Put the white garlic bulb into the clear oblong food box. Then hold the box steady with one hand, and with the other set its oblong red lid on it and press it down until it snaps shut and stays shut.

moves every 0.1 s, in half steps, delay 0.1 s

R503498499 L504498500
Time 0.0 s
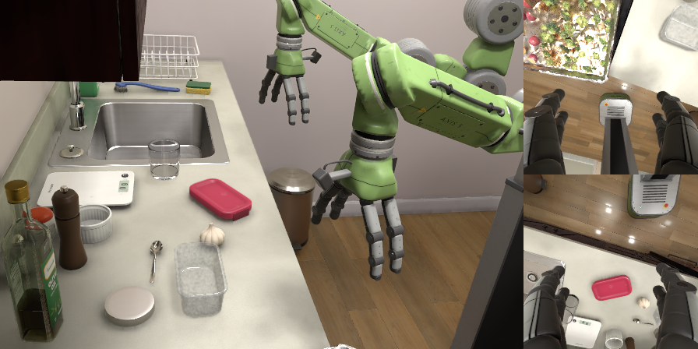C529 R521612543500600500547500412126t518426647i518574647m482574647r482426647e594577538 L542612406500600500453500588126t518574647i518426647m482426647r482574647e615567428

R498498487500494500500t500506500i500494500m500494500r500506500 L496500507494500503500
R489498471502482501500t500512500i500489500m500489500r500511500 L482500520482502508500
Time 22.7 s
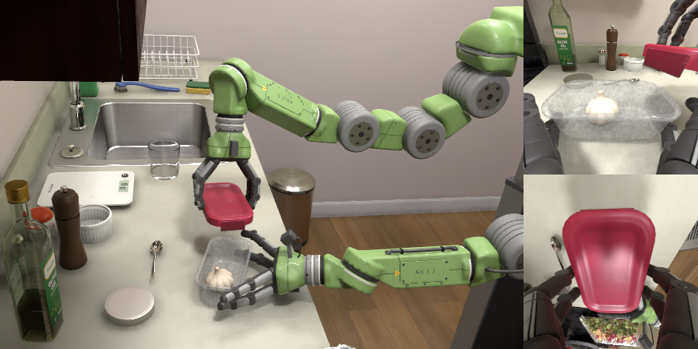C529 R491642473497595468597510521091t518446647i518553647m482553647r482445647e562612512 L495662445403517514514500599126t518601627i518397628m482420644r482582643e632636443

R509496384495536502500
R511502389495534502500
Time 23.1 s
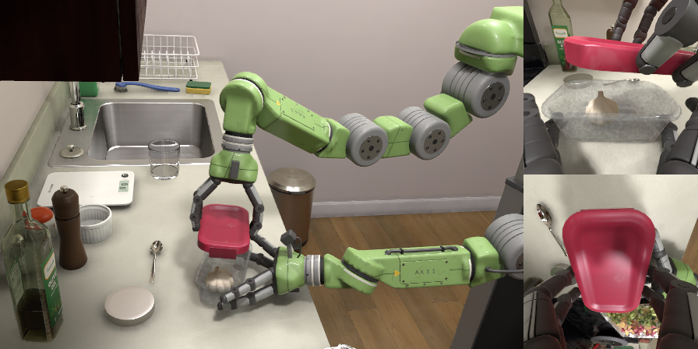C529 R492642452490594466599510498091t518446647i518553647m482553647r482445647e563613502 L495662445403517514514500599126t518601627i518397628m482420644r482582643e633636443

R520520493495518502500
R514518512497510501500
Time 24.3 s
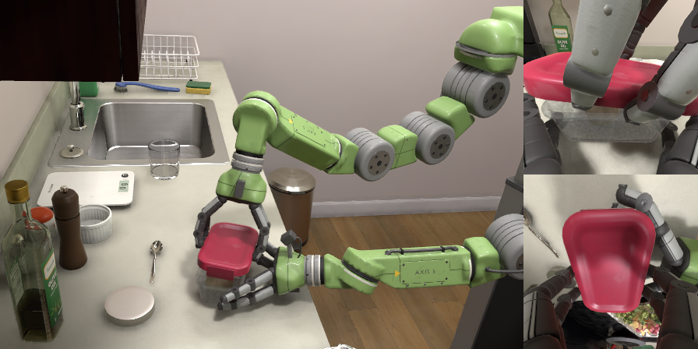C529 R495648446485593466598510484091t518446647i518553647m482553647r482445647e567620500 L495662445403517514515500599126t518601627i518397628m482420644r482582643e633636443

R499514502501500503500
R496508500
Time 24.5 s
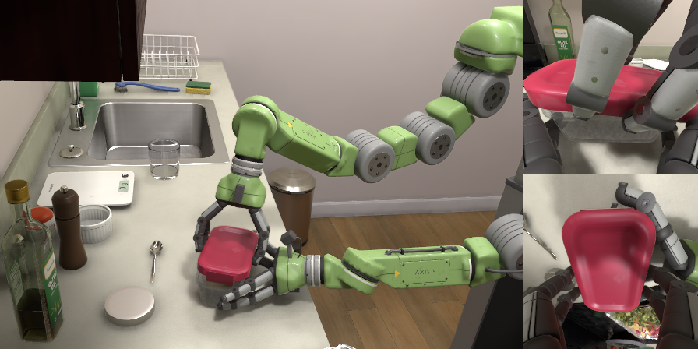C529 R494650446485593466598510484091t518446647i518553647m482553647r482445647e567621500 L495662445403517514515500599126t518601627i518397628m482420644r482582643e633636443

R495504497
R494500494
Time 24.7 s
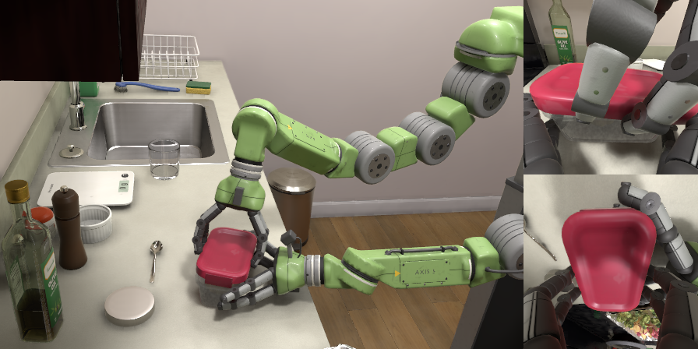C529 R494651446485593466598511484091t518446647i518553647m482553647r482445647e568622500 L495662445403517514514500599126t518601627i518397628m482420644r482582643e633636443

R498500492
R498500492501500498500
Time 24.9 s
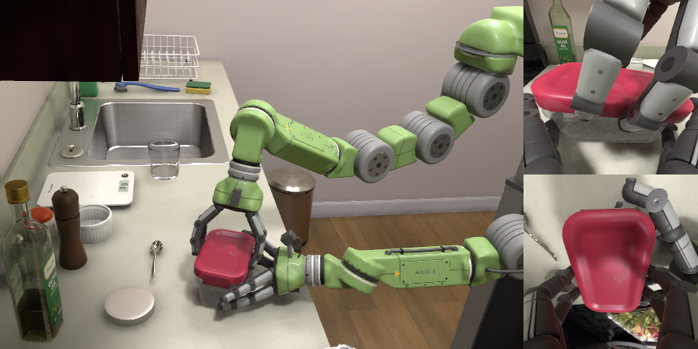C529 R493652445485593466598510484091t518446647i518553647m482553647r482446647e567620500 L495662445403517514514500599126t518601627i518397628m482420644r482582643e632636443

R499502493505500496500
R499504493506500494500
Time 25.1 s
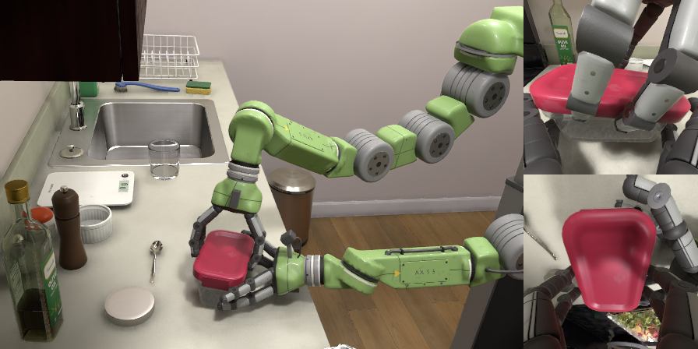C529 R493652445485593467598510484091t519446647i518553647m482553647r482446647e566620499 L495662445403517514514500599126t518601627i518397628m482420644r482582643e632637443

R501506494507500495500
R503508495509500496500
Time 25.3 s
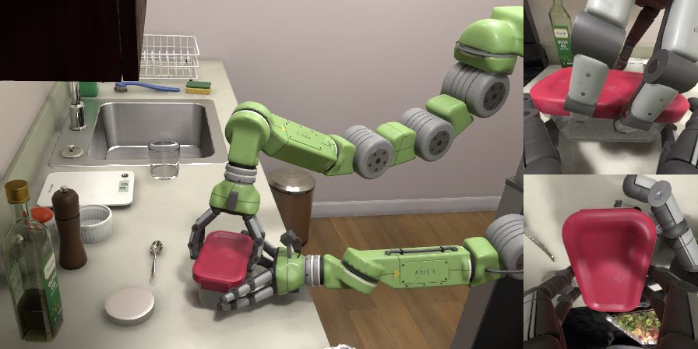C529 R492653444488594469598508484091t519446647i518553647m482553647r482446647e565617498 L495662445403517514514500599126t518601627i518397628m482419643r482581643e632637443

R503508495508500498500
R504508497508500498500
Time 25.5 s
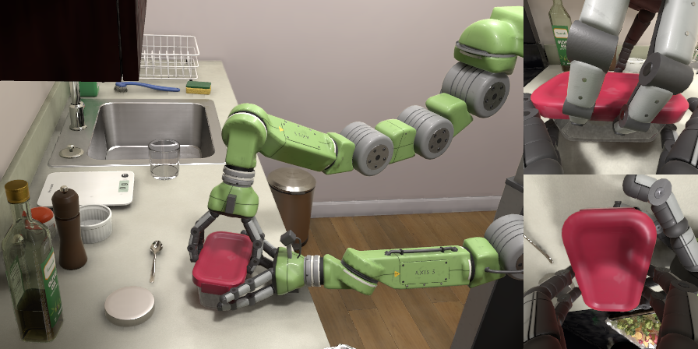C529 R492654444490596473599506485091t519446647i518553647m482553647r482446647e565614497 L495662445403517514514500599126t518601627i518397628m482419643r482581644e632637443

R505506498508500498500
R505506498
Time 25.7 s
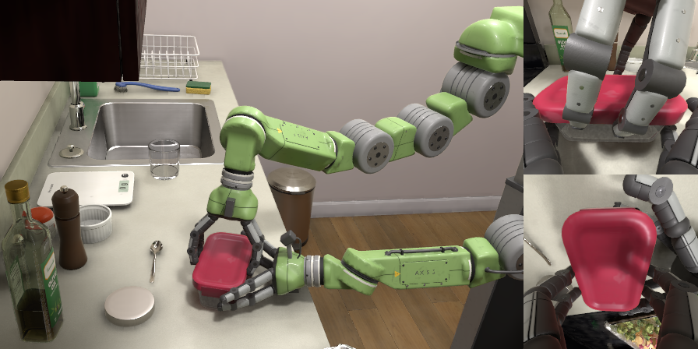C529 R492655444491596475599506485091t519446647i518553647m482553647r482446647e564612496 L495662445403517514515500599126t518601627i518397628m482419643r482581644e632637443

R506508501503500499500
R508512502
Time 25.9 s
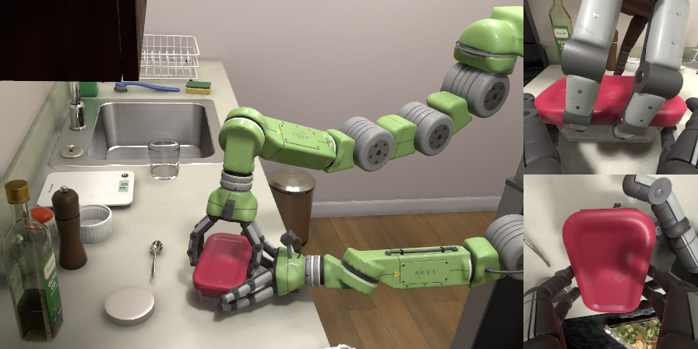C529 R492655444491597477599505485091t519446647i518553647m482553647r482446647e564611495 L495662445403517514514500599126t518601627i518397628m482419643r482581644e632637443

R507516504
R505518503
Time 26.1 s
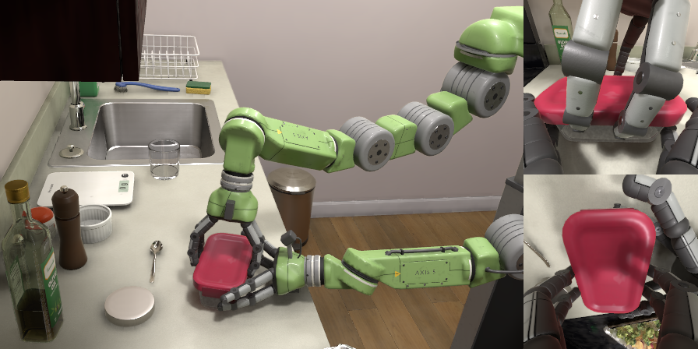C529 R493655444491597477599506485091t518446647i518553647m482553647r482445647e564612495 L496662445403517514514500599126t518601627i518397628m482419643r482581644e632637443

hold
hold
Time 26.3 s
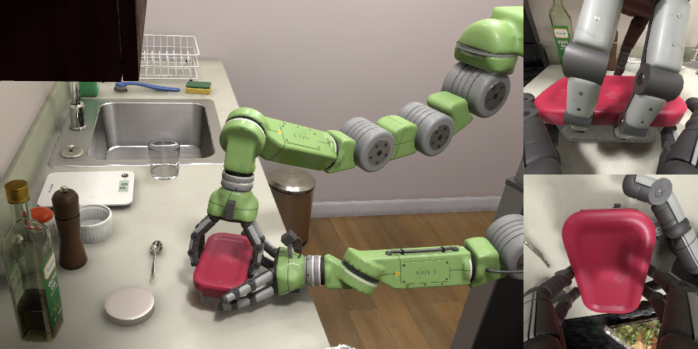C529 R493655444491597477599506485091t518446647i518553647m482553647r482446647e564612495 L496662445403517514514500599126t518601627i518397628m482419643r482581644e632637443

R504522502
R504526500
R504530500
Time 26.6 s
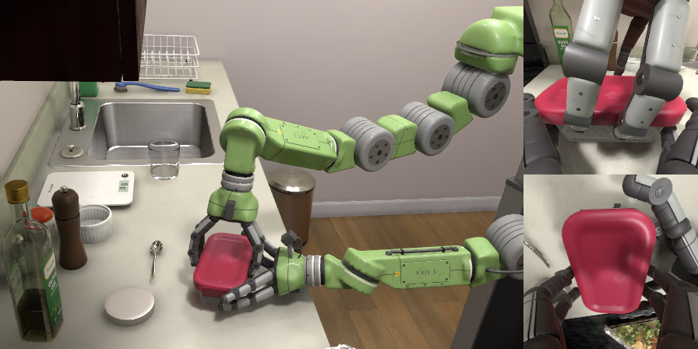C529 R493655444491597476599506485091t518446647i518553647m482553647r482446647e564612495 L496662445403517514514500599126t518601627i518397628m482419643r482581644e632637443

R504534502
R504538502
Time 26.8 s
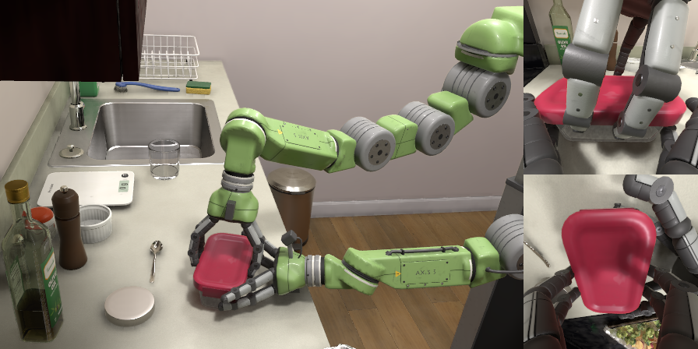C529 R493655444491597476599506485091t518446647i518553647m482553647r482446647e564612495 L496662445403517514514500599126t518601627i518397628m482419643r482581644e632637443

R504542502
R505544503
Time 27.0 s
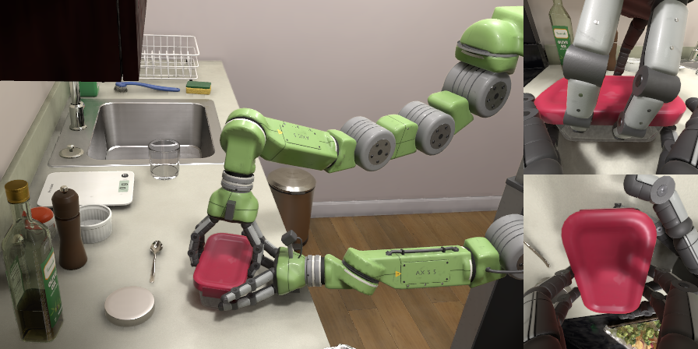C529 R493655444491597476599506485091t518446647i518553647m482553647r482446647e564612495 L496662445403517514515500599126t518601627i518397628m482419643r482580644e632637443

R505542503
R504532502
